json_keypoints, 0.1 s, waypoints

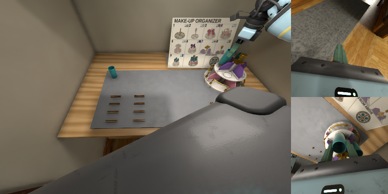R 432 -652 990, 1 1 -100, 42 -91 0, 40. L -161 267 388, -82 0 -57, 0 100 0, 0. Base. Head -25 56. Camera 182 -30 1288, 51 -24 -83, -42 -91 0
{"right": {"points": [430.4, -652.7, 1109.8, 419.5, -624.6, 989.8, 444.8, -679.3, 989.8]}, "left": {"points": [-62.6, 267.0, 457.0, -161.1, 277.3, 388.4, -161.2, 257.3, 388.4]}, "base": [0.0, 0.0, 0.000], "head": [-0.437, 0.977]}

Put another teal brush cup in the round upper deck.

{"right": {"points": [431.0, -651.4, 1107.0, 428.3, -641.5, 987.0, 437.0, -660.6, 987.0]}, "left": {"points": [-62.5, 267.1, 456.8, -161.0, 277.7, 388.3, -161.1, 257.3, 388.3]}, "base": [0.0, 0.1, 0.000]}
